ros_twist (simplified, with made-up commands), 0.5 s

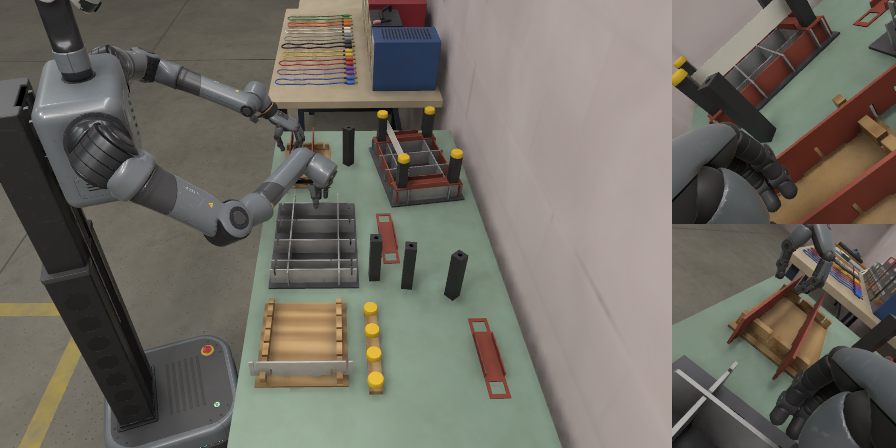R 584 79 68, 0 6 -100, 28 96 6, 23, tips 17 27 124, 25 68 125, 6 66 124, -14 65 121. L 579 381 84, 0 0 -100, -95 32 0, 30, tips 17 -24 124, 26 -70 125, 6 -70 125, -15 -70 121. Base. Camera 239 -1153 1044, 24 73 -64, 95 -32 -1

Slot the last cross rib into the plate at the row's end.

right_twist: {linear: {x: -0.061, y: -0.167, z: 0.051}, angular: {x: -0.02, y: -0.01, z: 0.00}}
right_gripper: {position: 0.030}
right_thumb: {thumb_x: 0.000, thumb_y: 0.000, thumb_z: 0.000}
right_index: {index_x: 0.000, index_y: -0.003, index_z: 0.000}
right_middle: {middle_x: 0.000, middle_y: 0.000, middle_z: 0.000}
right_ring: {ring_x: -0.001, ring_y: 0.008, ring_z: 0.000}
left_twist: {linear: {x: 0.000, y: 0.000, z: 0.000}, angular: {x: 0.00, y: 0.00, z: 0.00}}
left_gripper: {position: 0.030}
left_thumb: {thumb_x: 0.000, thumb_y: 0.000, thumb_z: 0.000}
left_index: {index_x: 0.000, index_y: 0.000, index_z: 0.000}
left_middle: {middle_x: 0.000, middle_y: 0.000, middle_z: 0.000}
left_ring: {ring_x: 0.000, ring_y: 0.000, ring_z: 0.000}
cmd_vel: {linear: {x: 0.000, y: 0.000}, angular: {z: 0.000}}
